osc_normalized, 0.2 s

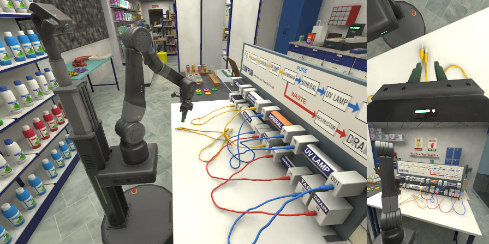R 350 206 75, -17 5 -98, 29 96 0, 33. Base. Camera 305 -789 635, 4 86 -51, 100 -7 -5

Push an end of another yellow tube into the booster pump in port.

[-0.082, 0.051, -0.072, 0.027, 0.084, -0.055, 0.52, 0.000, 0.000, 0.000]
